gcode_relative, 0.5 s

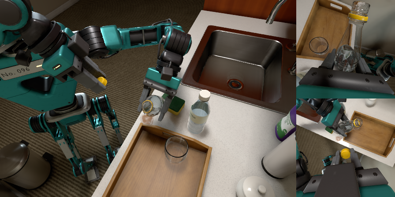R 302 211 309, 9 42 -90, 98 -20 1, 30. L 341 325 169, 38 -54 -75, -70 -70 14, 56. Camera 631 242 616, -60 16 -78, 33 94 -6

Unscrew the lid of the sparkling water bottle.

T1 G91 G1 X-1.3 Y-2.6 Z0.2 A0.0 B0.0 C0.0 S0.0
T2 G91 G1 X-3.1 Y17.3 Z-22.0 A2.1 B13.7 C14.1 S52.5
